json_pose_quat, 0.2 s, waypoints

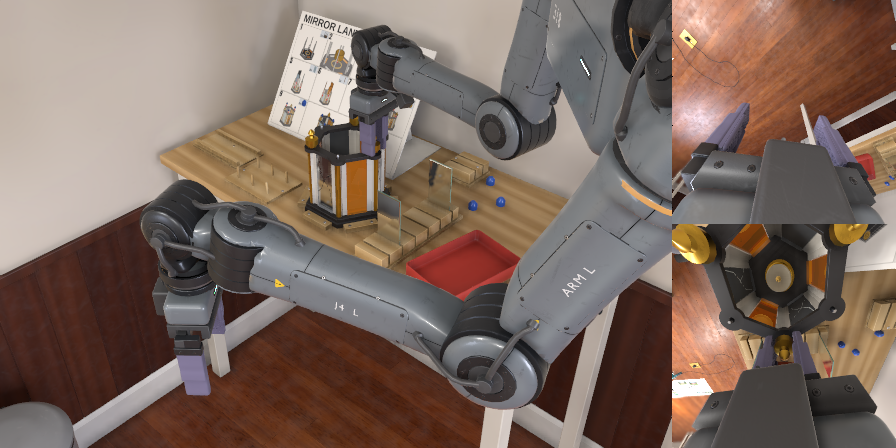R 289 -586 177, 0 0 -100, -61 -79 0, 26. L 496 63 246, 0 0 -100, 0 -100 0, 94. Base. Camera 282 712 917, 6 -81 -58, -100 -5 -3
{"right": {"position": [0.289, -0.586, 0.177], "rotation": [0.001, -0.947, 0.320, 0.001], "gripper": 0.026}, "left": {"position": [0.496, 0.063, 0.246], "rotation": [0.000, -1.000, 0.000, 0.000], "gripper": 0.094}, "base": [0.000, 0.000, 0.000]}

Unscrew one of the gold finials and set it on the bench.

{"right": {"position": [0.290, -0.587, 0.177], "rotation": [0.000, -0.997, 0.073, 0.002], "gripper": 0.000}, "left": {"position": [0.496, 0.063, 0.247]}}
